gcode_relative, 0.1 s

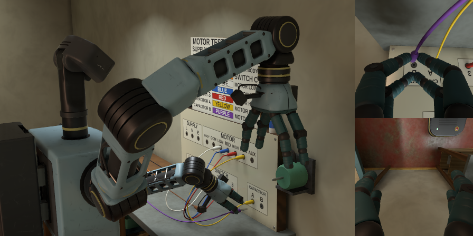R 320 -420 443, 0 0 -100, 0 100 0, 112, tips 19 -66 131, 19 66 131, -19 66 131, -19 -66 131. L 589 91 95, 73 4 -68, -5 100 0, 7, tips 19 12 130, 19 -11 130, -19 -5 130, -19 6 130. Base. Camera -230 -1094 691, 45 87 -20, 89 -46 -3

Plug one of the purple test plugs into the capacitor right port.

T2 G91 G1 X9.6 Y0.5 Z-2.0 A0.0 B0.1 C0.4 S0.0
